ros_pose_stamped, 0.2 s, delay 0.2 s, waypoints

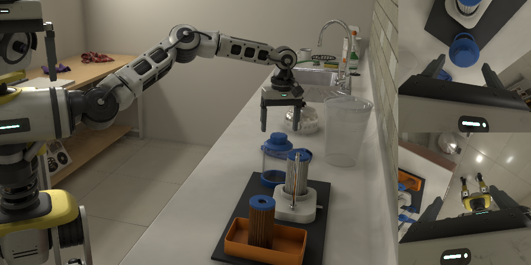R 337 53 477, 0 0 -100, 0 -100 0, 110. L 48 749 197, 0 0 -100, -26 -97 0, 86. Base. Camera 1099 90 647, -87 33 -36, 36 93 0
right_pose: {position: {x: 0.3371, y: 0.0531, z: 0.4773}, orientation: {x: -1.000, y: 0.000, z: 0.000, w: 0.000}}
right_gripper: {position: 0.1100}
left_pose: {position: {x: 0.0482, y: 0.7486, z: 0.1974}, orientation: {x: 0.991, y: -0.132, z: 0.000, w: 0.001}}
left_gripper: {position: 0.0857}
base: {forward: 0.0000, left: 0.0000, turn_left: 0.000}

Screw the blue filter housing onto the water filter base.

right_pose: {position: {x: 0.3375, y: 0.0527, z: 0.4774}, orientation: {x: -1.000, y: 0.000, z: 0.000, w: 0.000}}
left_pose: {position: {x: 0.0478, y: 0.7483, z: 0.1645}, orientation: {x: 0.991, y: -0.132, z: 0.002, w: -0.002}}
base: {forward: 0.0000, left: 0.0000, turn_left: -0.001}
